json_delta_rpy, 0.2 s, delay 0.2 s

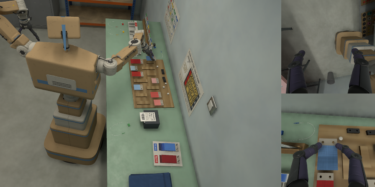R 540 -569 80, 17 -59 -79, -96 -27 0, 37, tips 0 -25 146, 0 28 147. L 289 414 235, 0 0 -100, 0 -100 0, 126, tips 0 75 146, 0 -74 147. Base. Camera -1027 -480 1528, 62 -2 -79, 15 -98 15

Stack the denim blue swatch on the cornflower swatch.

{"right": {"position": {"x": -0.2, "y": -0.2, "z": 0.2}, "grip": 0.18}, "left": {"position": {"x": -0.6, "y": -0.1, "z": 0.2}}, "base": {"forward": -8.7, "left": -2.5, "turn_left": -0.2}}
